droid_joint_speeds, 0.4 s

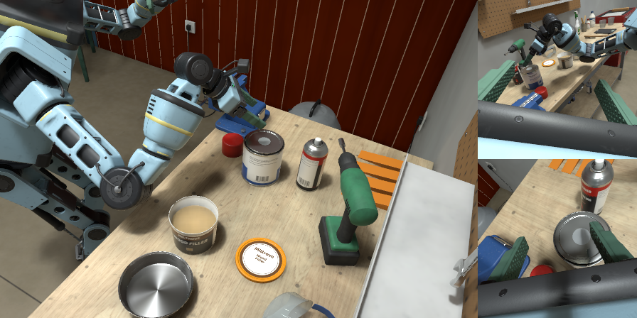R joints 67 46 -11 117 -139 97 30, 577 -380 1088, 75 -5 -66, -9 -100 -2, 85. L joints 78 30 -24 114 -66 64 -50, 435 49 1221, -7 -100 -7, -91 9 -40, 110. Torso joints 426. Camera 275 -1130 1658, 25 70 -67, 96 -29 5

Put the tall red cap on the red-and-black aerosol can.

[0.08, 0.11, -0.59, 0.42, -0.13, 0.01, 0.68, 0.23, -0.02, 0.00, 0.00, 0.00, 0.00, 0.00, -0.01, 0.00, 0.004]
